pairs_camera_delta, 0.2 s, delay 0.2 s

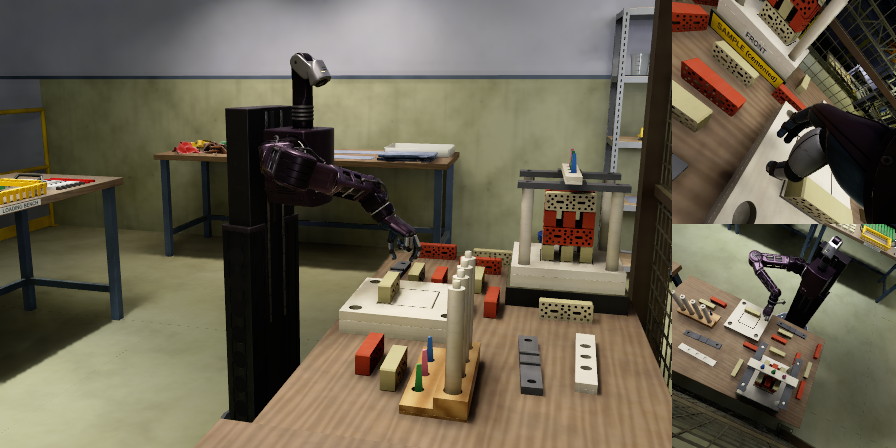R 177 86 1804, 0 98 21, 96 6 -27, 34, tips 12 16 104, 20 63 105, 5 63 105, -8 34 55, -18 33 50. Base. Camera 586, 0 -98 -21

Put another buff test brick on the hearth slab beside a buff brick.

position x=+36 y=-1 z=+103 rotation rx=+0.1 ry=-0.2 rz=+0.0 grip=-1 thumb thumb_x=+0 thumb_y=+0 thumb_z=+0 index index_x=+0 index_y=+0 index_z=+0 middle middle_x=+0 middle_y=+0 middle_z=+0 ring ring_x=+0 ring_y=+0 ring_z=+0 little little_x=+0 little_y=+0 little_z=+0 | base forward=+0 left=+0 turn_left=+0.0
